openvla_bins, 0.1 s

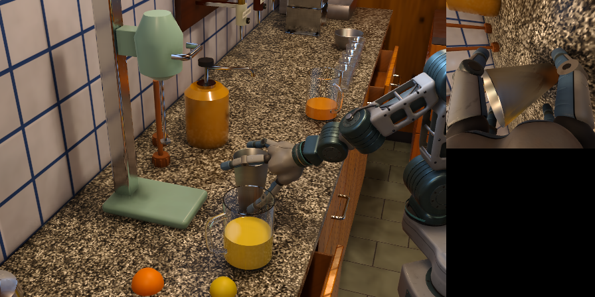R 76 70 1403, -67 32 67, -2 89 -45, 159, tips 0 -89 159, 89 0 159, 0 89 159, -89 0 159. Camera 834, -1 -88 -48

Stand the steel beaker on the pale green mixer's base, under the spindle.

127 129 129 128 128 128 245 128 128 127 128 128 127 128 128 127 128 128 127
